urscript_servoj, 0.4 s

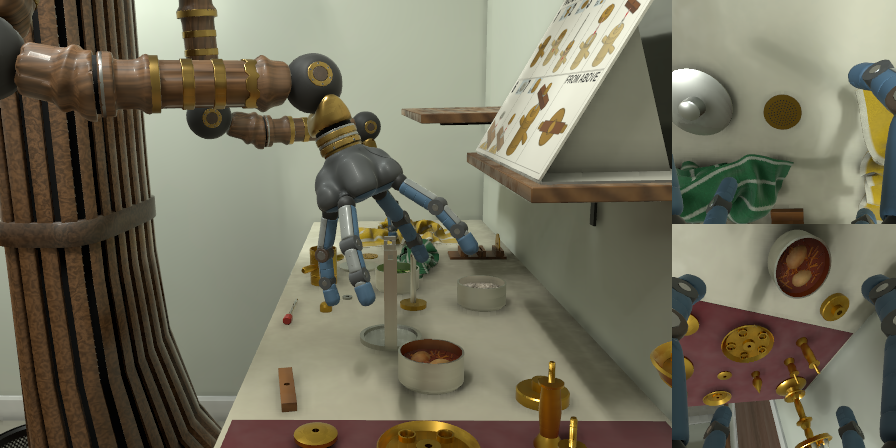R joints -78 -40 60 112 16 -72 46, 559 -400 976, 40 -13 -91, 86 -28 42, 195, tips 0 -110 179, 109 0 179, 0 109 179, -109 0 179. L joints -12 -5 38 94 4 -90 -72, 454 448 855, 1 -1 -100, -70 71 -1, 173, tips 0 95 179, 146 0 158, 0 -98 179, -143 0 160. Torso joints 648. Camera 588 -1237 1209, -13 97 -19, 99 13 -2
servoj([-1.3670, -0.7050, 1.0466, 1.9632, 0.2813, -1.2481, 0.8068]) # right
rq_move(0) # right
set_thumb([0.000, -0.110, 0.179]) # right
set_index([0.109, 0.000, 0.179]) # right
set_middle([0.000, 0.109, 0.179]) # right
set_ring([-0.109, 0.000, 0.179]) # right
servoj([-0.2060, -0.0844, 0.6678, 1.6437, 0.0688, -1.5738, -1.2484]) # left
rq_move(29) # left
set_thumb([0.000, 0.095, 0.179]) # left
set_index([0.146, 0.000, 0.158]) # left
set_middle([0.000, -0.098, 0.179]) # left
set_ring([-0.143, 0.000, 0.160]) # left
set_torso([0.648])

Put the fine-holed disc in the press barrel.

rq_move(61) # left
set_thumb([0.000, 0.086, 0.179]) # left
set_middle([0.000, -0.079, 0.179]) # left
set_ring([-0.146, 0.000, 0.158]) # left
